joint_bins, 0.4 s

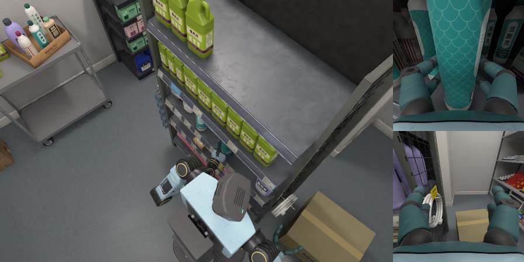R joints -47 67 -38 125 80 75 42, 290 -278 105, 100 1 0, 1 -100 0, 112, tips 19 -67 131, 19 67 130, -19 67 130, -19 -67 131. L joints -42 10 -2 118 69 28 31, 409 318 101, 95 30 0, 30 -95 0, 56, tips 18 36 130, 19 -36 131, -19 -36 131, -19 36 131. Torso joints 733. Base. Camera -175 -181 1655, 28 39 -88, 77 -63 -3

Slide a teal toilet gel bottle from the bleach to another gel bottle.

128 128 128 128 128 128 128 255 128 128 128 128 128 128 128 128 128 128 128 128 148 90 142 118 139 148 95 95 128 128 128 128 128 128 128 128 128 128 128 128 128 128 128 128
